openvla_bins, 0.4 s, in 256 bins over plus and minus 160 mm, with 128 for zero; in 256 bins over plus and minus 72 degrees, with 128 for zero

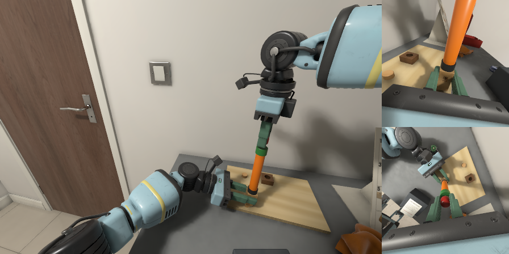R 188 33 415, 0 89 45, 57 -38 73, 21. L 189 215 500, 96 26 -8, -19 44 -88, 28. Base. Camera 466, 0 -90 -45

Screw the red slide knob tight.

128 128 128 128 149 138 0 128 128 128 128 128 128 0 128 128 128
